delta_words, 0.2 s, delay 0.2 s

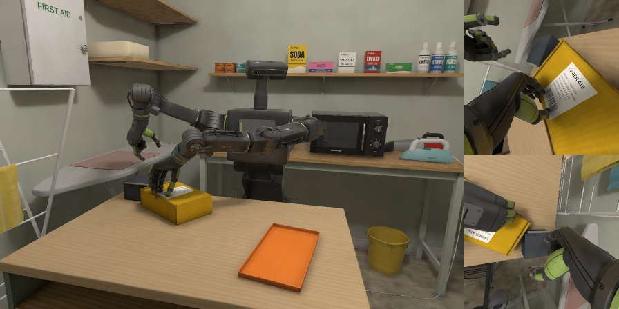R -309 246 1160, 35 77 53, -68 60 -42, 41, tips 15 8 125, 15 85 125, 6 44 74, -10 40 66, -21 39 60. L -235 361 1038, -23 95 -19, 73 4 -69, 33, tips 14 -23 124, 21 -71 125, 4 -71 125, -13 -72 122, -27 -73 109. Base. Camera 445, 0 21 98, 100 -1 0

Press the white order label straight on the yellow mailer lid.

R right 0 close 1t500500500i500500500m500500500r500500499l500500500 L right 4 down 5 away 2 tipnear 5 ccw 2 tipleft 5 close 1t500500500m500500500r500500500l500500500 B500500500
